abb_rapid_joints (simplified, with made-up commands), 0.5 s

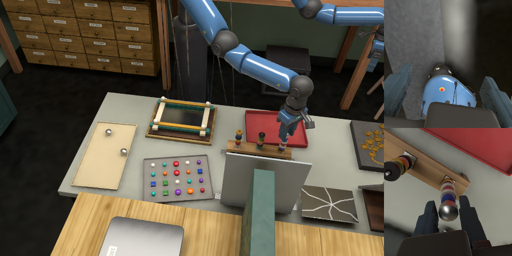R joints -14 43 51 -1 -94 -167, 664 -80 154, 0 0 -100, -3 100 0, 31. L joints 35 36 66 1 -102 0, 547 528 170, 0 0 -100, 57 -82 0, 94. Torso joints 826. Base. Camera 1187 -816 1078, -58 36 -73, 53 85 0
T_ROB_R: MoveAbsJ [-14.4,43.3,51.2,-0.6,-94.3,-167.3], v10, fine, tool0;
T_ROB_R: g_MoveTo 30.6;
T_ROB_L: MoveAbsJ [35.3,36.1,65.8,0.8,-101.8,-0.1], v10, fine, tool0;
T_ROB_L: g_MoveTo 94.0;
Set_torso [826.4];
Set_base [0.0,0.0,0.0];

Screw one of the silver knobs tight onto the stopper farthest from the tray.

T_ROB_R: MoveAbsJ [-14.4,43.3,51.2,-0.5,-94.4,-167.4], v10, fine, tool0;
T_ROB_R: g_MoveTo 13.6;
Set_base [0.0,0.1,0.0];
